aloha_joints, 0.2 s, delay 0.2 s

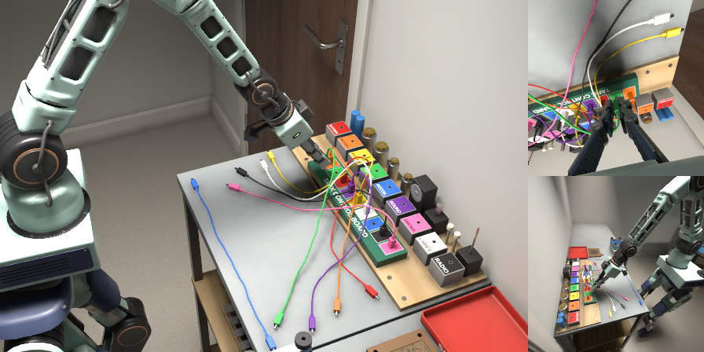R joints -10 31 -2 119 -1 -3 6, 600 75 93, 55 6 -84, -6 100 3, 11. Torso joints 398. Base. Camera 159 -909 1009, 22 71 -67, 95 -30 0
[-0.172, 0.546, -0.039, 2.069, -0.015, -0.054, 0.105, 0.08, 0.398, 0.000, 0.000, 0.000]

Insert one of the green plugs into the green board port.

[-0.186, 0.616, -0.054, 1.984, -0.025, -0.061, 0.092, 0.00, 0.398, 0.000, 0.000, 0.000]
